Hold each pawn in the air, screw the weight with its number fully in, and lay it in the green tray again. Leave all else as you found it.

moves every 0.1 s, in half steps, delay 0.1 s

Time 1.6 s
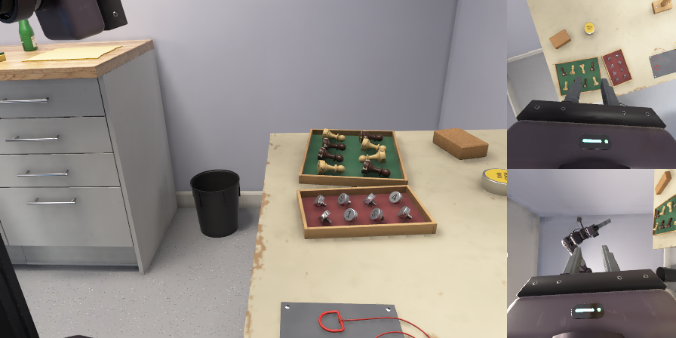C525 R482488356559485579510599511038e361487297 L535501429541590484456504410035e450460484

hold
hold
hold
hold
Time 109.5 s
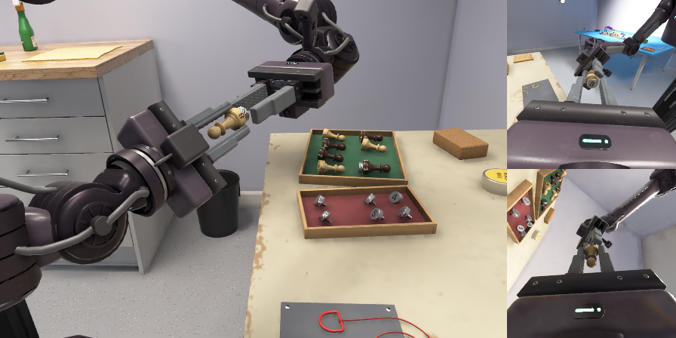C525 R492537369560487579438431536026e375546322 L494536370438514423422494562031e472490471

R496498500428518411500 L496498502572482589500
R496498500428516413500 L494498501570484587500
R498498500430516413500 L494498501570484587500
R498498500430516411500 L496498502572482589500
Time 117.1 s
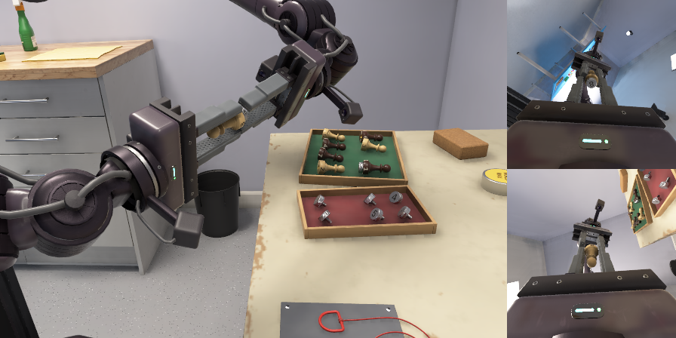C525 R492537369565487575497598520026e370539303 L493537370438514423539420454031e472491471

R496496500430516411500 L494498501576482591500
R496496502430516413500 L494498501572484587500
R496498502430516413500 L496498502570484589500
R496498500428516411500 L496498502570482589500
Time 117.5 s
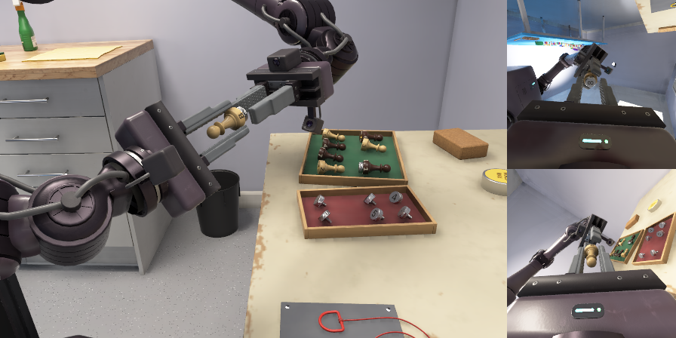C525 R492536369565483574558573465026e371533298 L493536370438515423578500437031e472490471

R498498500428516411500 L494498501572484589500
R496496502430516413500 L494496501572484589500
R496498502430516413500 L494496501570484587500
R496498500430516411500 L494498501570484587500
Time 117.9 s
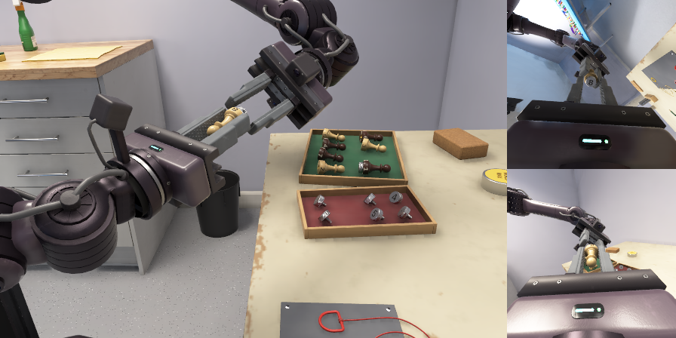C525 R492536369562482576577495436026e375526295 L494536370438514423556577469031e472491471

R496498502430516411500 L494498501572482589500
R498498502431516415500 L494498501569484585482
R498498500456510447500 L492496501544490553500
R496498502484504480500 L492496501516496520500
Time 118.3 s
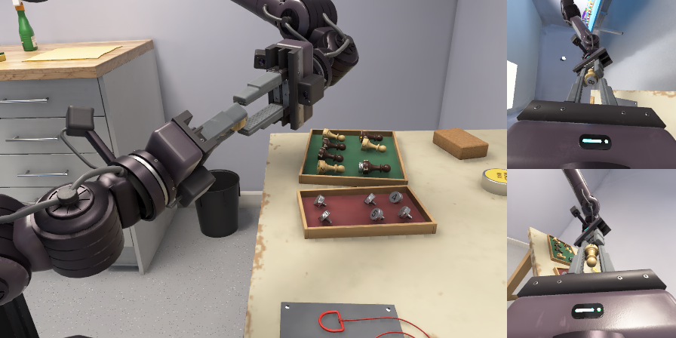C525 R492537369560483578540422452026e380518294 L494537370438515423495597522031e472492471

hold
R496498500
hold
R498498500504498504500 L496496502496500496494
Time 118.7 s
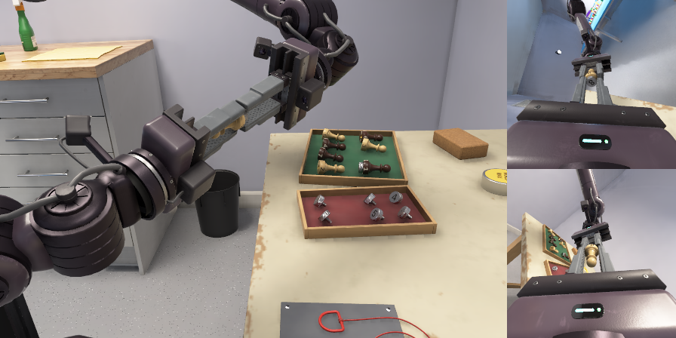C525 R492536369559483579532415457026e381517293 L493536370438515423486595529019e472491471

R498498500528494534500 L494496501472506465500
R496498500556488569500 L492496501444512431500
R496498500569484585500 L492496501431516415500
R496498500570484587500 L492498501430516411500
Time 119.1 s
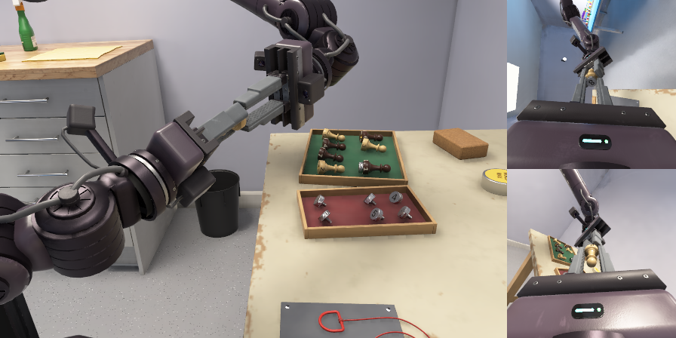C525 R492536369560482578555438443026e379520294 L494536370438514423513599507019e472491471

R498498500572484587500 L492498499430516411500
R498498500572484587500 L492498501430516411500
R498496500570484587500 L494498501430516411500
R498496502570484587500 L494498499428516411500
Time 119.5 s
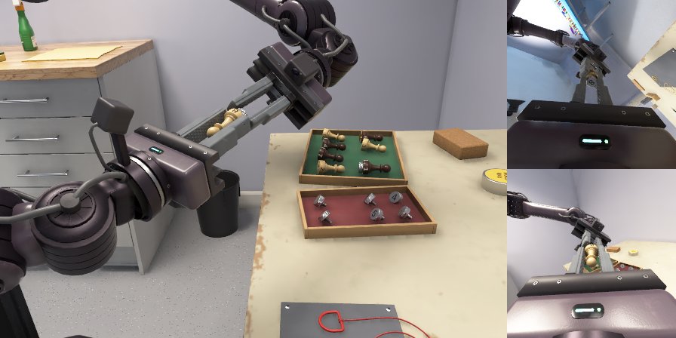C525 R492537369563482576578520440026e374529296 L493536370438514423568559456019e472491471

R498496502572484587500 L494498499430516411500
R498496502572484587500 L494498499430516409500
R496498502572484587500 L494498499428516409500
R496498504570484587500 L496498500428514411500
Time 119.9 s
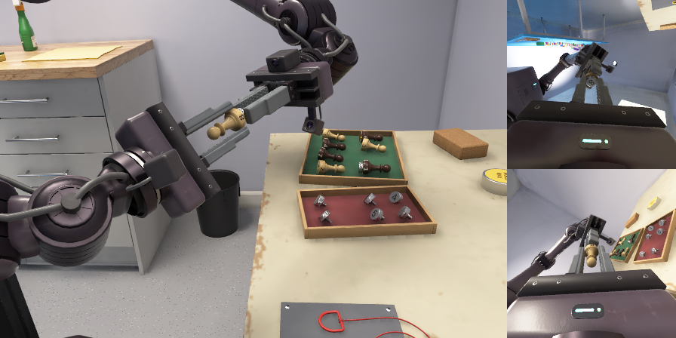C525 R492537369565484574544588480026e371535299 L493536370437514423573476436019e472491471

R496498504572482587500 L496498500428514411500
R496498504572482587500 L496498500430516411500
R496498504572482587500 L496498500430516411500
R496498504572482587500 L496498500428516409500
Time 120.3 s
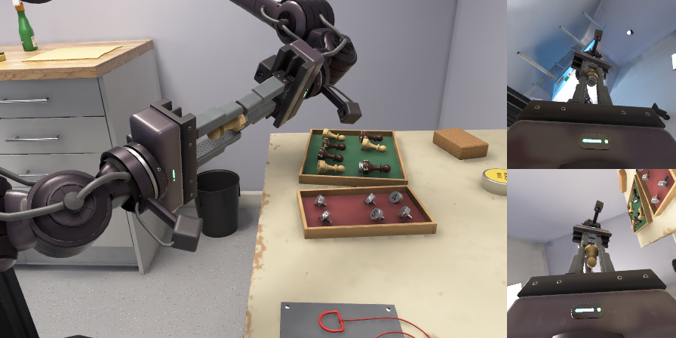C525 R492537369566488574478592534026e369541305 L493536370437514423526411463019e472491471

R495498505570482587500 L496498500428514409500
R495500505570482589500 L496498500428514411500
R495500505572482589500 L496498500430516411500
R496500504572482587500 L496496500430516411500
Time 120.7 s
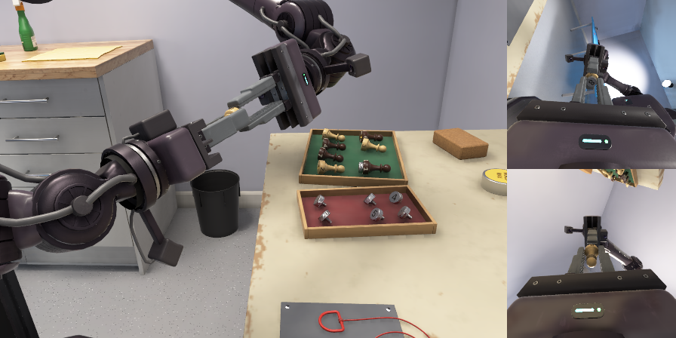C525 R492537369563490577428529563026e371544312 L493536370438514423459410517019e471490472

R496500504570482587500 L496496500428516411500
R496500504570484589500 L496496500428516411500
R496500504572484589500 L496496500428516411500
R498496502569484583500 L496498500432516413500
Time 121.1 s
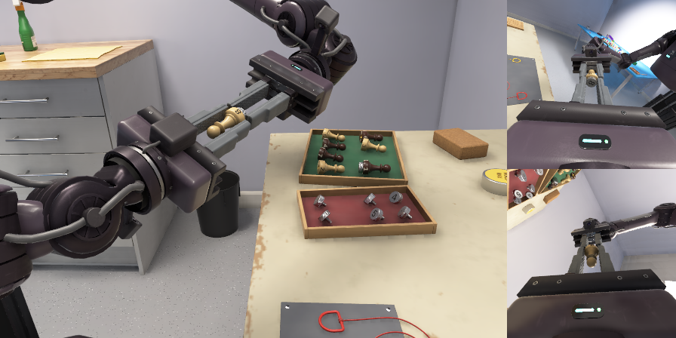C525 R492537369561489579430446546026e374546320 L493536369438514423423475558019e472490471

R498496502544488553500 L496498502456510443500
R496498502516496520500
R496498502 L494498499496500496500
hold
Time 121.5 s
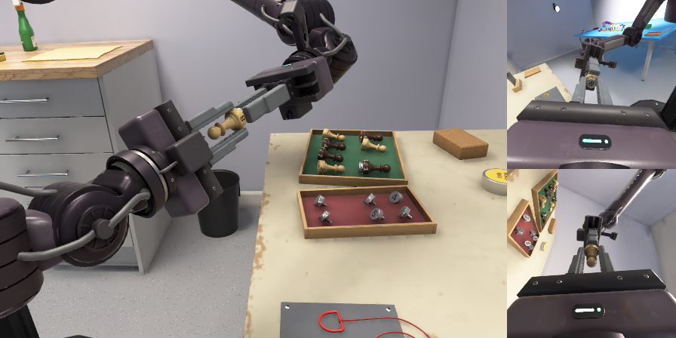C525 R492537369559487580457411517026e376546325 L493536370438515423428527564019e472490472

hold
L496498500500500500512
hold
hold
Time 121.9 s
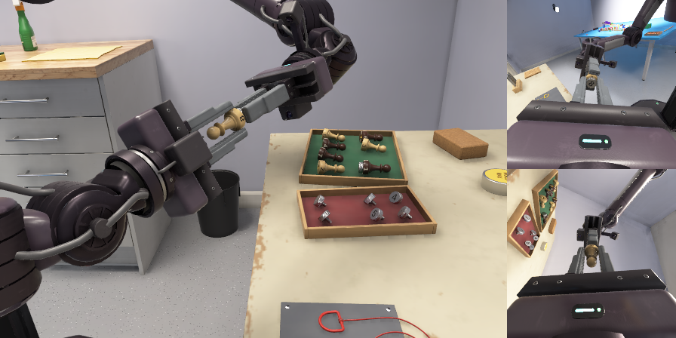C525 R492537369559487579458411517026e376546325 L493536370438515423428528564019e472490471

hold
L496498502500500500507
R498498500491502487500 L506494515
R498498500477504471500 L519492530502498498500
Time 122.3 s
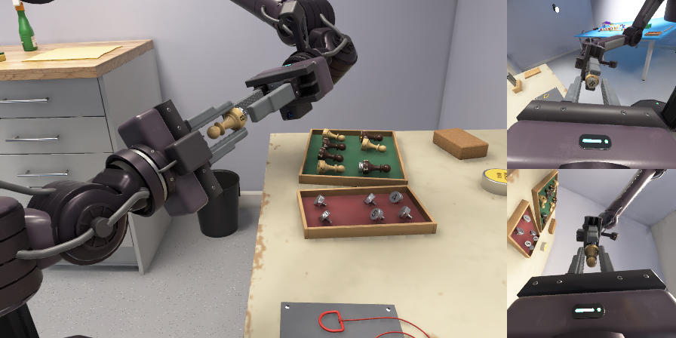C525 R492537369559487580458411517026e376546325 L493536369438514423428528564038e472490471

R496498500459510451500 L519494528515496492500
R496498498444514431500 L508496517532494484500
R496498498437514422500 L497496508545492477500
R496498498435514420500 L491498505552492472500
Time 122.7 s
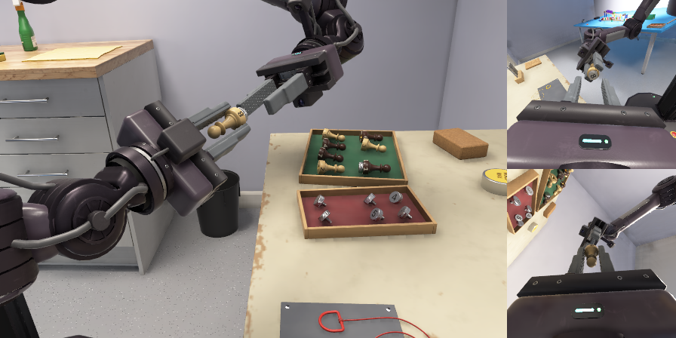C525 R492537369560489579432441543026e375546320 L498536374441527424428524564038e472489471

R496498500433516418500 L494500503554492472500
R498498500435516420500 L498500504553490474500
R498498500454510444500 L498500502539492480500
R498498500475506469500 L498500502521496488500
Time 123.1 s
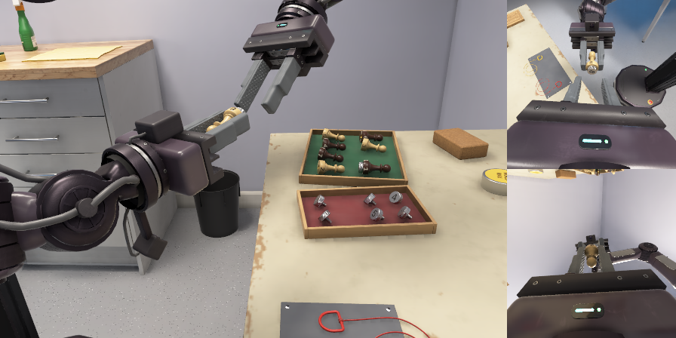C525 R492537369563491577424516563026e372545313 L498536375456566439426513567038e473488470

R498498500484504480500 L496500502513498493500
R496498502486504482500 L496498500511498493500
R496498502488504482500 L496498500511498493500e512504487
R496498500488502484500 L496498500511500493500e510494487
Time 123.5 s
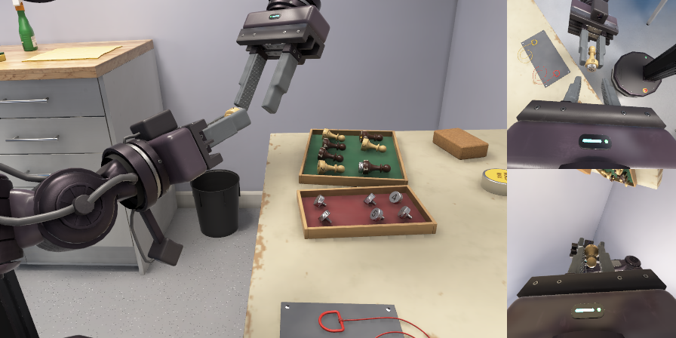C525 R492537369564490576432540562026e371544311 L498536376463576447426509566038e474490468

R496498498486502484500e504490496 L496498500511498493500e510486487
R496498500486504482500 L496500500513498495500e507488489
R496498502486504482500e500506500 L496498502511498495500e507484489
R498498502484504480500e503496488 L498498500513498493500e507478489
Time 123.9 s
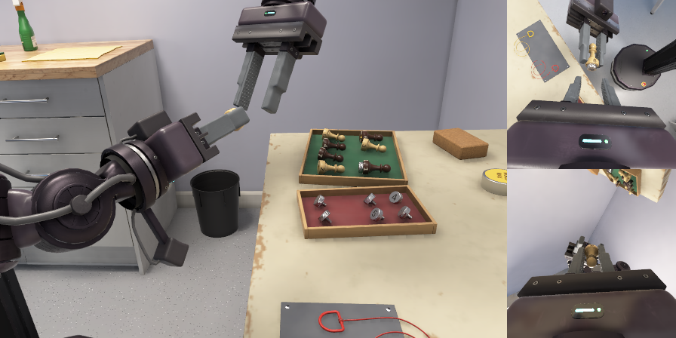C525 R492537369564490576440555558026e370543310 L497536375467582454425507566038e476487466

R498498500482504478500 L498498500515496492500e508472487
R496496498479504473500 L498498500517496490500e508468483
R496496500477506471500 L496498500517498490500e510468481
R498498500479506473500 L496498502517498492500e508466481
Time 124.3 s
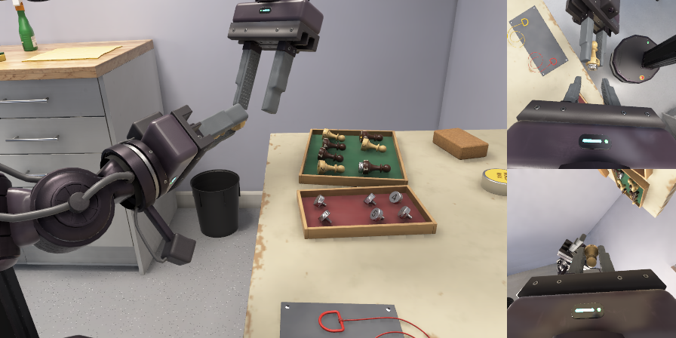C525 R492537369565489575453572551026e370542308 L498536375472588462424504565038e477482464

R498498502479504473500 L496500502517496492500
R496498500468506460500 L491500491515496492500e509468477
R496496500451512440500 L475504473513498493500
R496498498449512436500 L470504466
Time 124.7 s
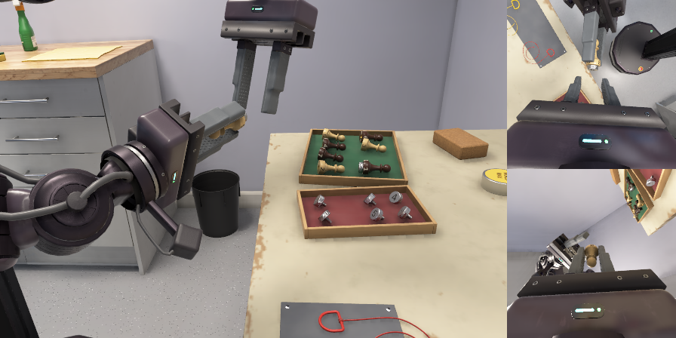C525 R492537369565488575475590536026e370541305 L497537375479594473422501563038e479475460

R496498500461510451500 L471504468502500498500
R498498502475506471500 L480502482500500498462
L491498493
R498496500498500498500 L496498500
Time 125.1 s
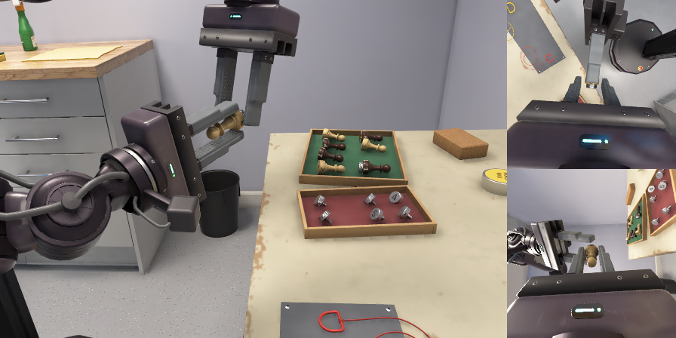C525 R492537369566486574512599507026e370538302 L492538368481595476422500563038e480472455

hold
hold
R496498500
hold
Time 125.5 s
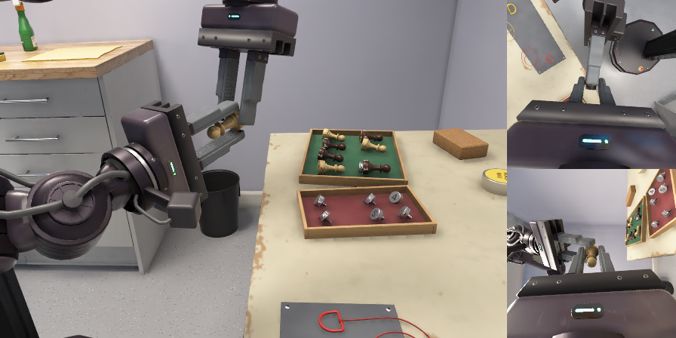C525 R492537369566486574513599506026e370538302 L492538368481595476422500563025e480472455

hold
R496498502500500498512
hold
R496496500
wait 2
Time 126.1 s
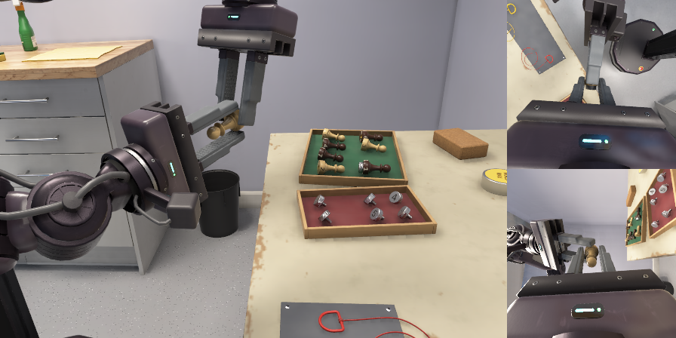C525 R492537369566486574514599506035e370538302 L492538368481595476422501563025e480472455

hold
R486502486 L505496511
R464508460502498502500 L519492528
R450512444504494502500 L526492535500498500500
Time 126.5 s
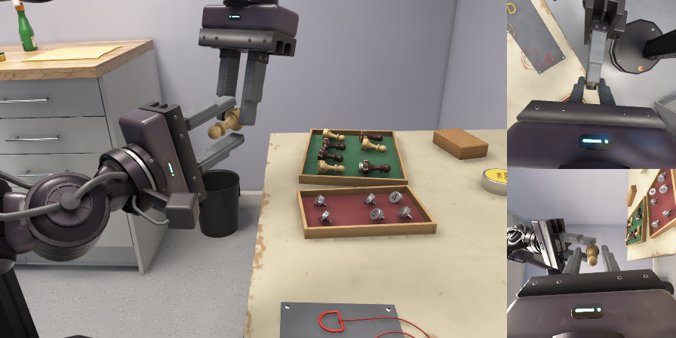C525 R491537368566486574514599506038e369538301 L492538369481595476422500563025e480472455

R450514444507488505500 L523494531500496500500
R464510460509488505500 L526506533500482498500
R484504482 L541524549498458498500
L553538567496440498500
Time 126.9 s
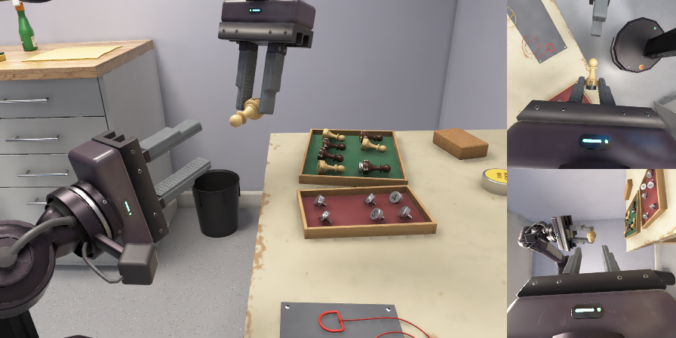C525 R482540356561484577510599512038e361538295 L499538376483595475418501558025e478476460

L562546576494430497500
R496498502500498500500 L566548576495424495500
L566548576495422495500
R496498498 L566546576495424495500e457532541
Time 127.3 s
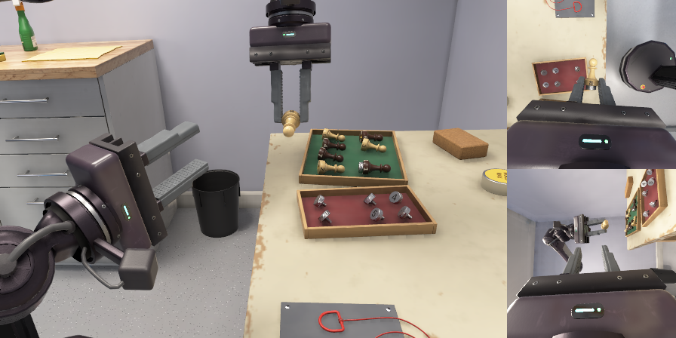C525 R482540356560484578509599513038e361537295 L512548392500594466401503510025e469489474

L567546578496424496500
L567546578496424496500
L568546576495424495500
L567546578495424495500
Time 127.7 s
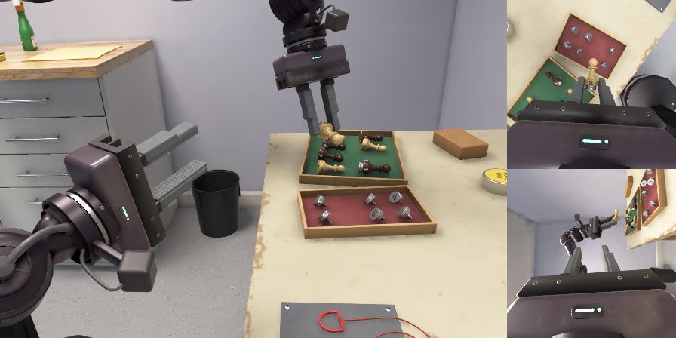C525 R482540356560484578509599513038e361537295 L528559410521593469412505453025e460495482

L567546578495424493500e494506503
L566546574497426494500e507504495
L562544570496428496500e520496486
L548544556496444496500e526486481
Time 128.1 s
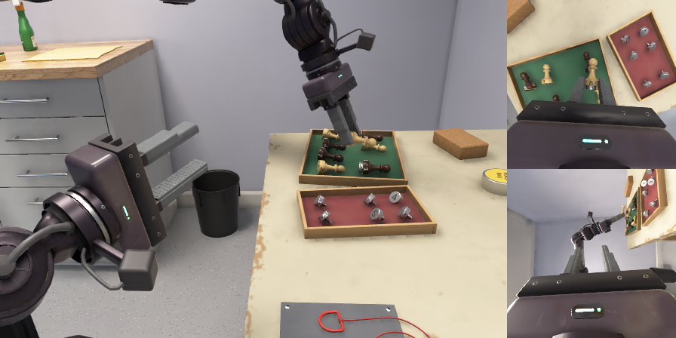C525 R482540356560484578509599513038e361537295 L543570427538591483452504412025e458497484

L529542532498468496500e522480486
L511538513498486498500e522482484
L502528500
L498516498500500500510
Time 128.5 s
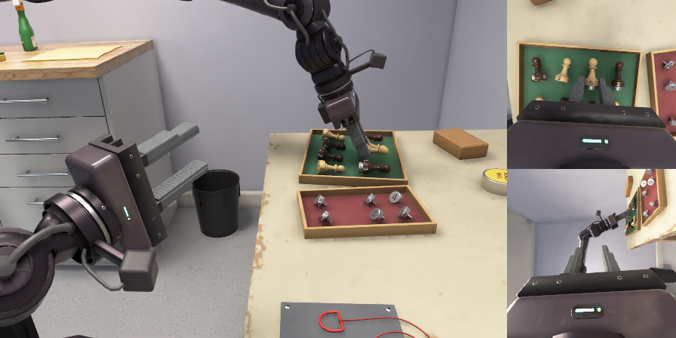C525 R482540356560484578509599513038e361537295 L550580436543590494479503402025e462494481

L496504498500500500509
L496500500
hold
hold
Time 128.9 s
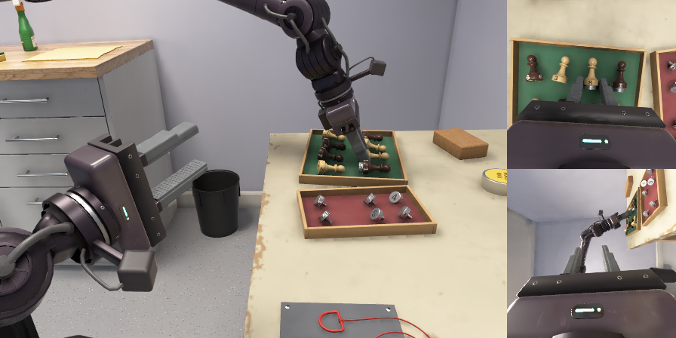C525 R482540356560484578509599513038e361537295 L550582436543590494480503402036e462493480

hold
hold
hold
hold
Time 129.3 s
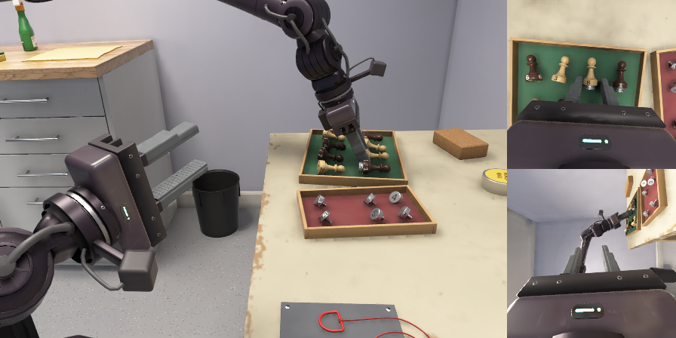C525 R482540356560484578509599513038e361537295 L550582435543590494479503402034e463493480

L498498500
hold
L490482501
L477458503
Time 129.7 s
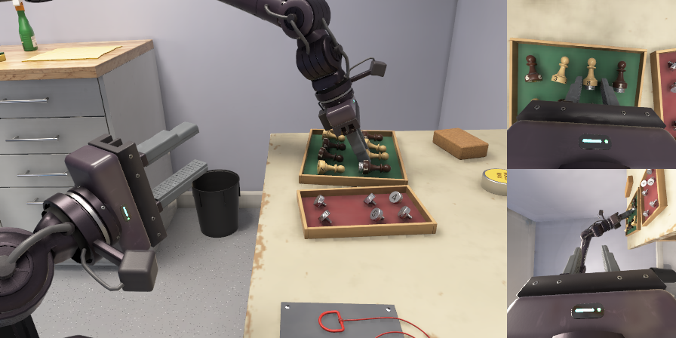C525 R482540356560484578509599513038e361537295 L550582435543590494479503402034e463493480

L479452524500506498500
L492462551502516498500
L502476567502522498500
L508486569500524498500
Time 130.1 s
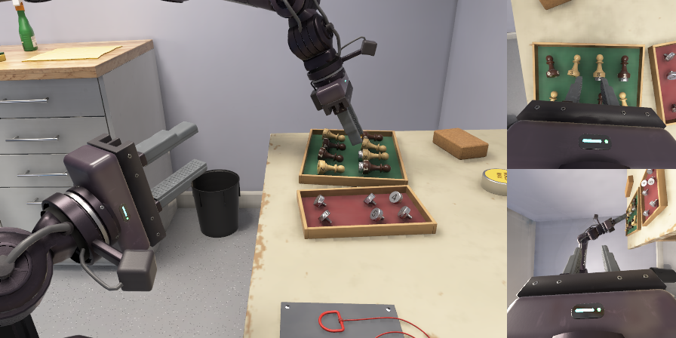C525 R482540356560484578509599513038e361537295 L548573443543590491472504404034e455496485

L506490549500518498500
L500494520
hold
hold
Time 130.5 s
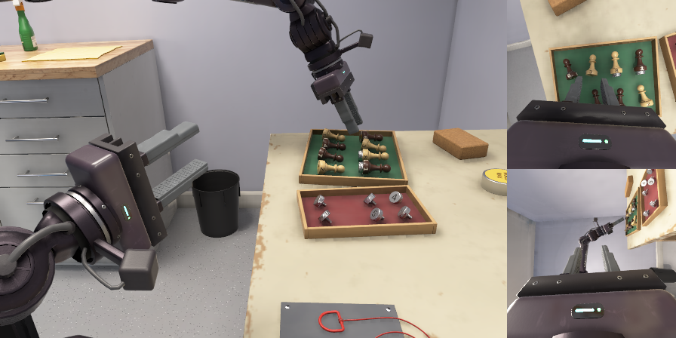C525 R482540356560484578509599513038e361537295 L549572451543589486462504408034e451496488

L500500500
L508514497
L515530494502500498500
L517538492e530498481
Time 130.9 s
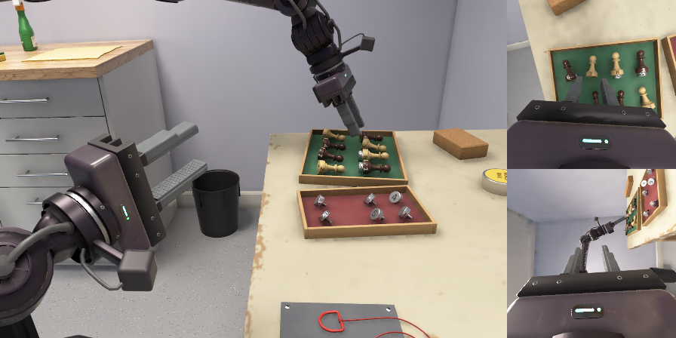C525 R482540356560484578509599513038e361537295 L551575451543589487462505408034e452496487

L515536494e528500481
L511522495
L504510498500500500465
hold
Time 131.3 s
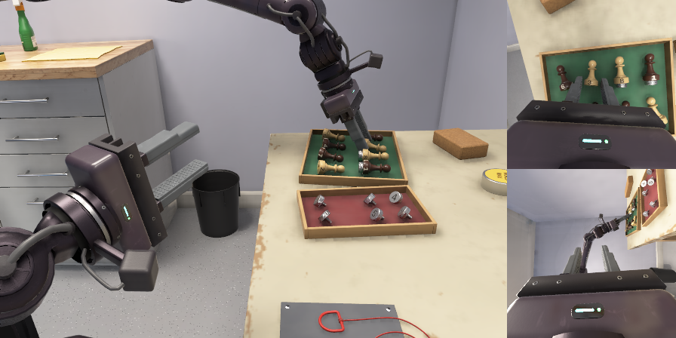C525 R482540356560484578509599513038e361537295 L554582450543589488462505408034e457495484

L496498500
hold
hold
hold
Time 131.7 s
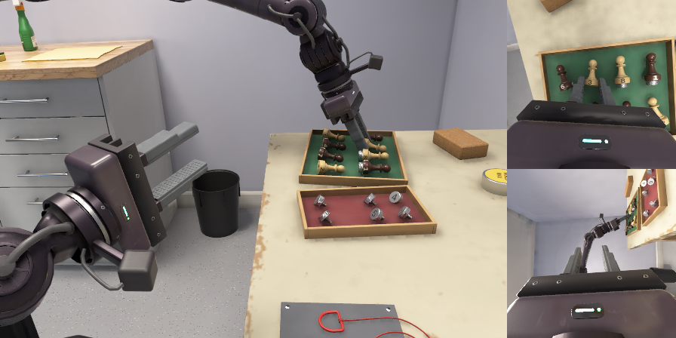C525 R482540356560484578509599513038e361537295 L554582450543589488462505408026e458495484

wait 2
L496472498
L493446493498504500500
L475442473498518500500
L456448447496534500500
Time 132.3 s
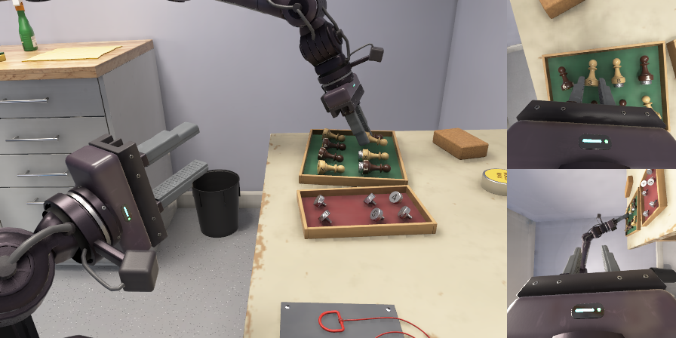C525 R482540356560484578509599513038e361537295 L554577449543589487461505408025e456495485

L440454427496546502500e483506510
L431458415494554501500e487510507
L430460409494558501500e494502503
L430460409494560501500e502498498
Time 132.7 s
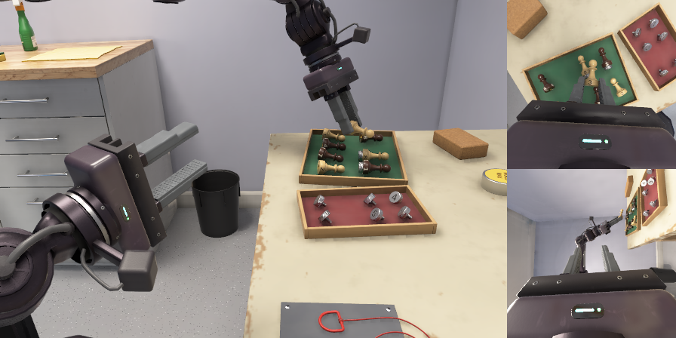C525 R482540356560484578509599513038e361537295 L542567434536589471433502425025e451497488

R498498500498500500500 L428460407494560501500e513494493
R498498500498500502500 L428458409494560501500e521492488
R496496500496500504500 L428460409494560501500
R496494500496500504500 L428460407494558501500
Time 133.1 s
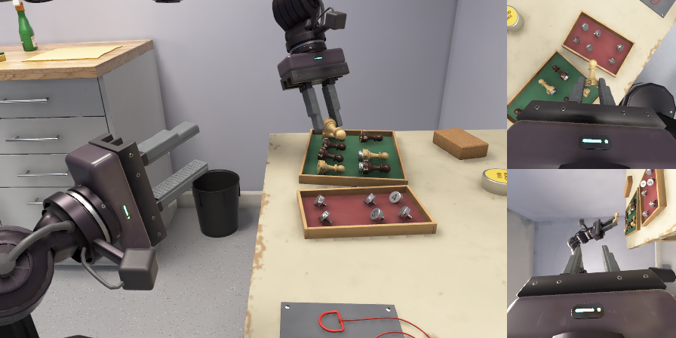C525 R482540356560485578509599512038e361537295 L527558414519587455407500462025e452496487

R496494500494500503500 L428460409494558501500
R496492500491502505500 L428460411494558501500
R496490502491500507500 L428458409494558501500
R498492500491500507500 L428460411494558501500
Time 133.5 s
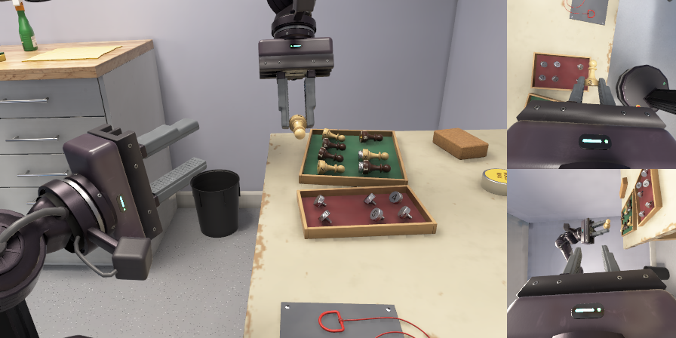C525 R482539356561491579505600507038e361535293 L512550394496585448400499506025e460492482

R498494500491500505500 L428460411494558501500
R496494500493500505500 L432460413494556501500
R496494500 L444468431494546501500
L459476453496532502500
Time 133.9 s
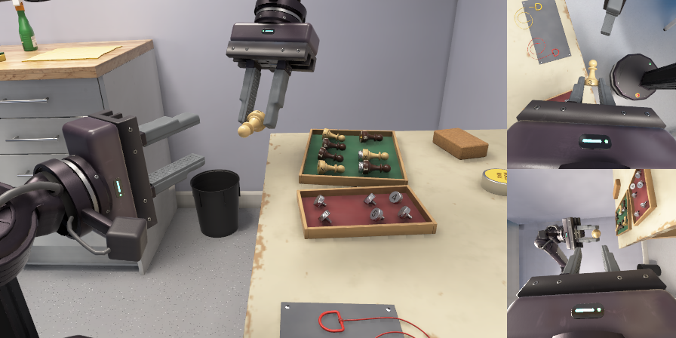C525 R482538356561499579501600501038e361532291 L497541375473583451412499548025e473486470

R498498502498500500500 L479486475498516500500e517482474
L491494493
hold
R496498502
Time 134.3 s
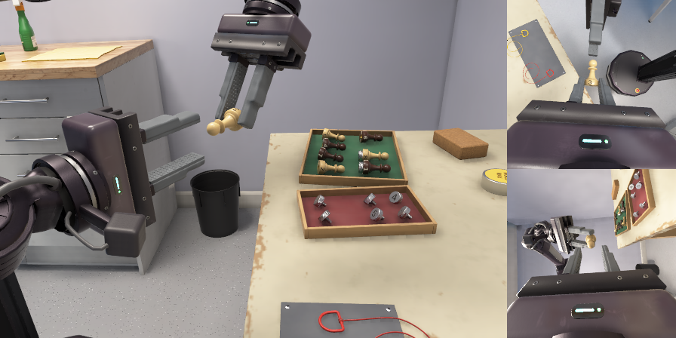C525 R482537356561500579500600500038e362532290 L491538368465582455421500561025e477483464

L498500500500500500500
hold
R503498506
R516496522
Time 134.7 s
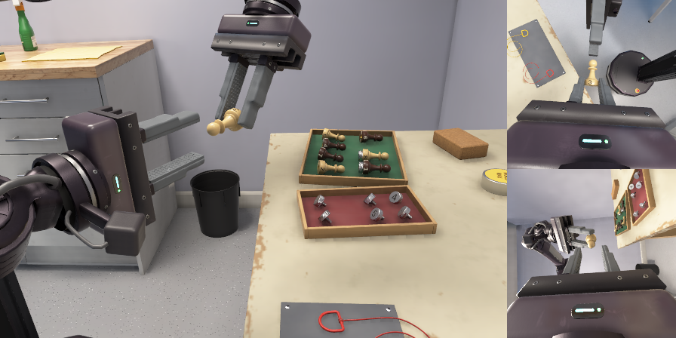C525 R482537356561500579500600500038e361532290 L491538368465582454421500561025e477483464

R524496537502498500500
R529496544 L498498502
R529496542
R524496535
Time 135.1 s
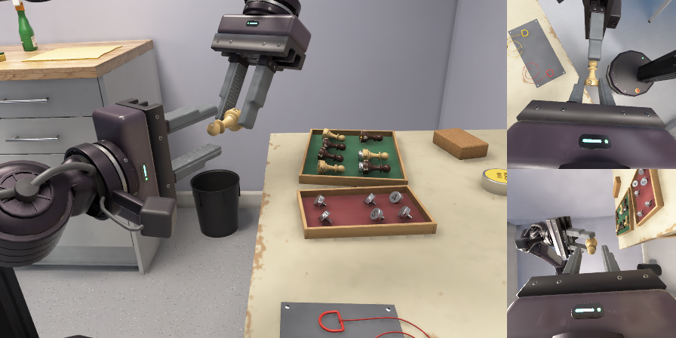C525 R487537363561500580500600501038e368532294 L491538368465582455421500561025e477483464

R515498526
R508498515
R501498506500500500462
hold
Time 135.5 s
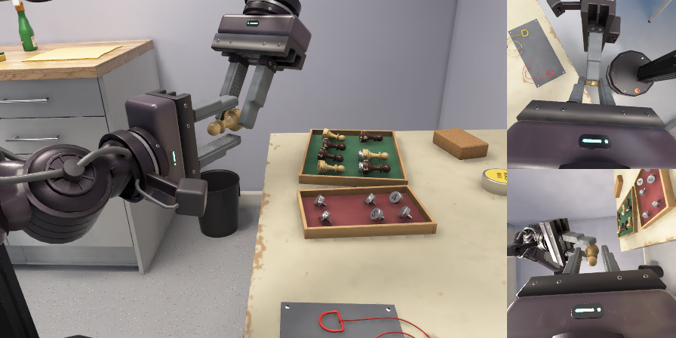C525 R492537369561500579500600501038e373532298 L491538368465582454421500561025e477483464

hold
hold
hold
hold
